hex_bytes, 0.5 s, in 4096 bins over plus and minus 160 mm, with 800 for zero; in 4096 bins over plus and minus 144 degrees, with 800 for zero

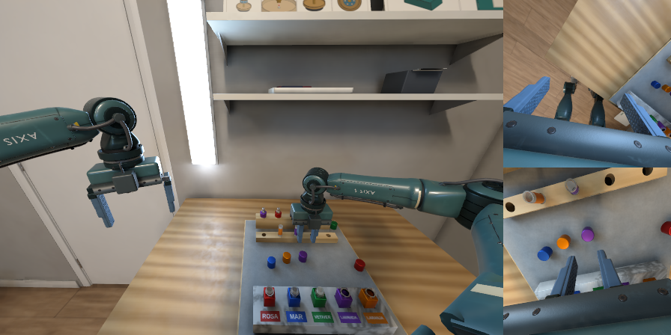R 176 424 404, 0 100 0, 100 0 -1, 32. L -245 243 304, 0 100 0, 91 0 41, 110. Base. Camera 548, 0 40 92, 100 0 0

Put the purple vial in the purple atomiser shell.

C8180A8C0800800800B54800800800800800800000800800800
